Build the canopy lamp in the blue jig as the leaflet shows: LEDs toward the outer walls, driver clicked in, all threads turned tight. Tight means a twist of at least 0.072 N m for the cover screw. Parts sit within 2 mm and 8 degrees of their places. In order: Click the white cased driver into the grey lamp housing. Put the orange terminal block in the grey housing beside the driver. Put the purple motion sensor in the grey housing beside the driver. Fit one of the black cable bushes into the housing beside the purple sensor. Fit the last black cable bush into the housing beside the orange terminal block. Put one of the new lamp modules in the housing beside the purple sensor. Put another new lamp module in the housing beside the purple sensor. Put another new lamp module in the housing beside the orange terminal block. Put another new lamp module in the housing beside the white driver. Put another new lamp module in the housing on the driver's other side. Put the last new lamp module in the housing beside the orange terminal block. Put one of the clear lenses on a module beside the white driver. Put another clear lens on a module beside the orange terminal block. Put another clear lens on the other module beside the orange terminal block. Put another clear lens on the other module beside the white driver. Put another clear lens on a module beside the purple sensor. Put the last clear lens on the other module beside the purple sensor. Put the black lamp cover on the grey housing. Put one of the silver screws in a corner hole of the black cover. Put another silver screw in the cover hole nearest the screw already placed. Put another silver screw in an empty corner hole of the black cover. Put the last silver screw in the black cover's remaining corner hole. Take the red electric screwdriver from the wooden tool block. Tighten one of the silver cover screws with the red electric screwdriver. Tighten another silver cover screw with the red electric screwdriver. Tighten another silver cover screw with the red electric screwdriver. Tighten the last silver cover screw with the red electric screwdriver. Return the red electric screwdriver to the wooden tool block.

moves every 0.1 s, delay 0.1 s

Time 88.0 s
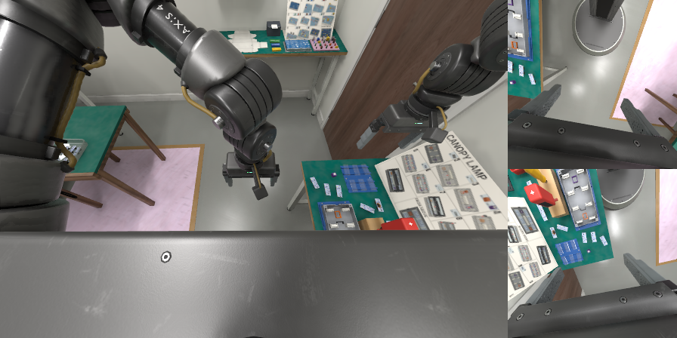C561 R590599326500600500400500500110e621489289 L497614303500600500400500500110e451511327

B525500500
B538500500
B549500500
B558500500
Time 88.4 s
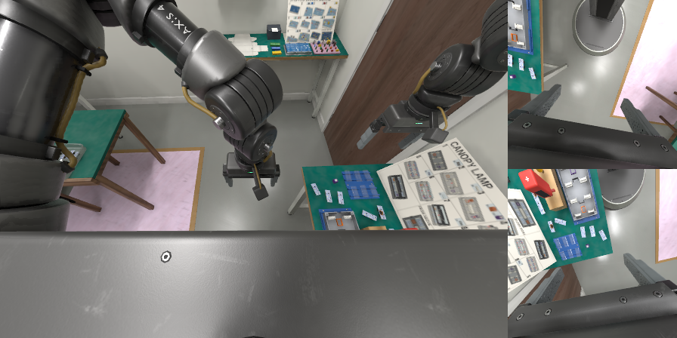C561 R590598326500600501400500500110e621489288 L497613304500600501400500500110e451511326

B563500500
B564500500
B561500500
B556500500
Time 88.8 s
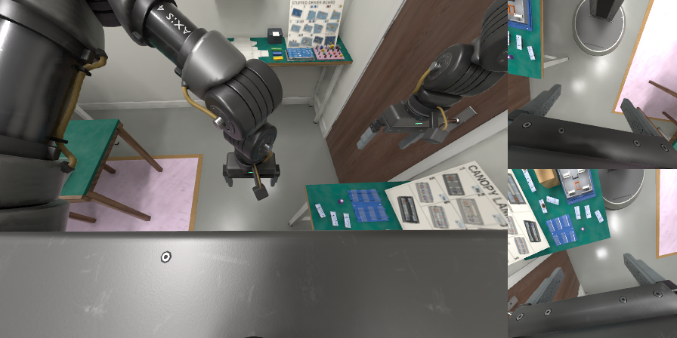C561 R590599325500600500400500500110e621489285 L497614303500600500400500500110e451511324

B547500501
R500499498 B534500501
B520500500
hold
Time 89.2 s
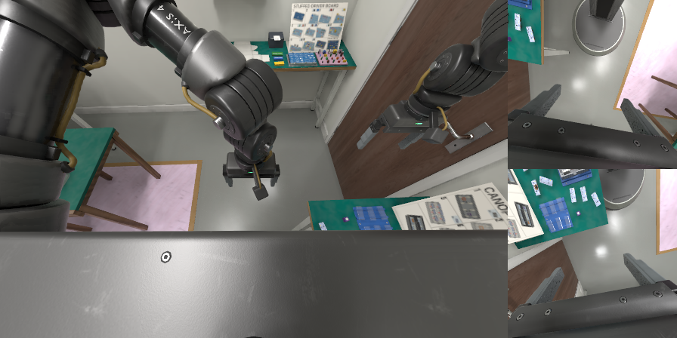C562 R590599325500600499400500500110e621489286 L497614303500600499400500500110e451511324

B500500495
B499500488
B500500480
B500500474
